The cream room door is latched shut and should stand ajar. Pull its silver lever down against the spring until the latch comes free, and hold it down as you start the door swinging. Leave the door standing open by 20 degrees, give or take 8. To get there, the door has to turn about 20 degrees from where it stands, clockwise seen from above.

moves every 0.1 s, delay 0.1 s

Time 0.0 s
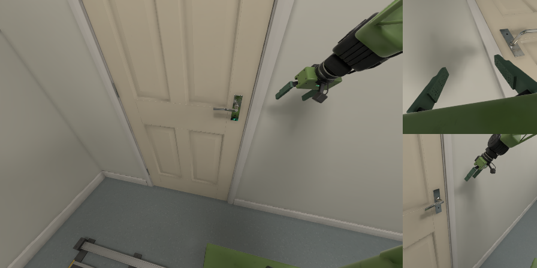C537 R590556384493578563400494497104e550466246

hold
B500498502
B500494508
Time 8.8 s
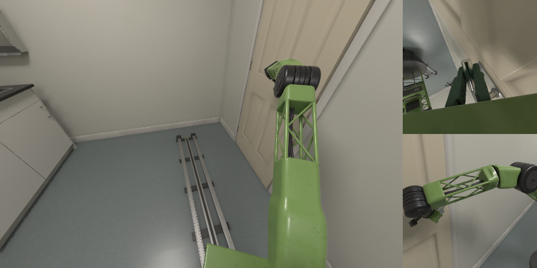C537 R650599466553570452584465542015e587541385

R468500498505503503500
R467497502510503504500
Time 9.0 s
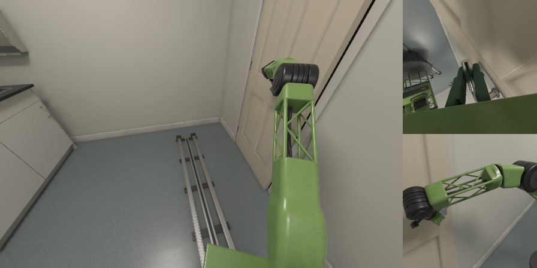C537 R645599466551572453585464538015e586540385

R467495505513503505500
R467494507515502505500
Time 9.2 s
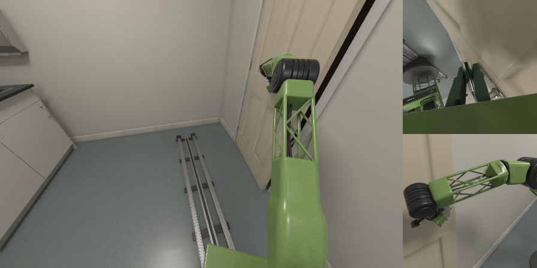C537 R638597467548577458587462531015e582535383

R468493508516502504500
R468492508516502504500
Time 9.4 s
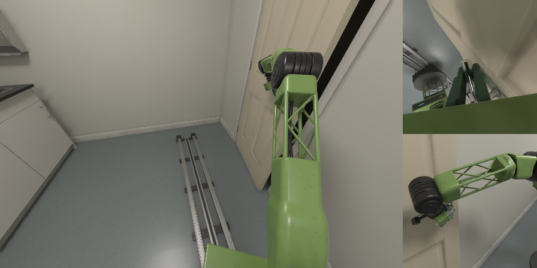C537 R631595469546583467589460522015e579530379

R468492507515502503500
R468493507513502502500
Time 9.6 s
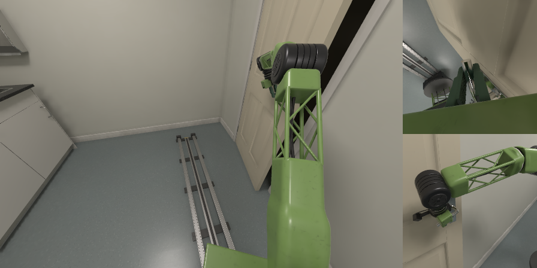C537 R623592471543588479590458511015e574521372

R469494506510502502500
R472496506508501501500
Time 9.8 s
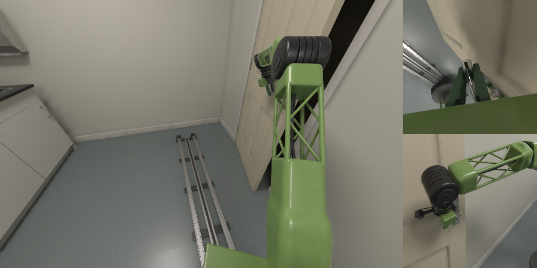C537 R618591472542589484591458505015e573519371

R476497505506500501500
R479498505504500501500
